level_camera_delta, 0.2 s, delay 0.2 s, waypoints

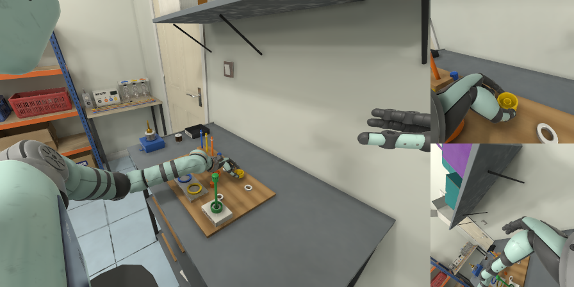R 186 97 210, -74 5 67, 67 6 74, 81, tips 13 -10 103, 18 89 104, 3 90 105. L 80 508 672, 75 64 -18, -23 0 -97, 21, tips 13 -17 104, 14 -64 105, 5 -37 55. Base. Camera 548, -2 48 88, 100 3 0

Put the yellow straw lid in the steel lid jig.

R500500500500500500500 L420470470499500500486t501484496i501517497m500499498 B500500500
